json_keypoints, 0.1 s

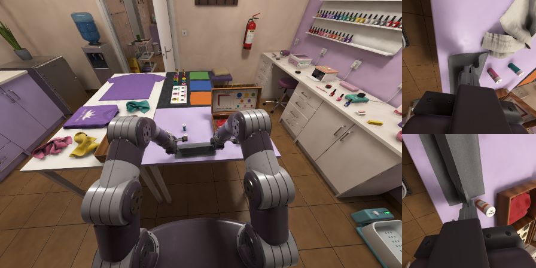R 573 -132 855, 41 7 -91, 91 1 41, 2. L 558 114 855, 40 -17 -90, 92 1 40, 2. Base. Camera 24 -5 1520, 70 -4 -71, -6 -100 0
{"right": {"points": [524.0, -140.2, 964.7, 563.1, -132.1, 851.0, 583.0, -131.9, 859.9]}, "left": {"points": [510.9, 134.6, 962.9, 568.4, 114.3, 859.0, 548.4, 114.0, 850.3]}, "base": [0.0, 0.0, 0.000]}

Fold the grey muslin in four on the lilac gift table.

{"right": {"points": [519.3, -139.7, 949.9, 559.4, -131.7, 836.7, 577.6, -131.6, 844.9]}, "left": {"points": [505.8, 134.8, 948.6, 563.1, 114.5, 844.6, 543.5, 114.2, 836.0]}}
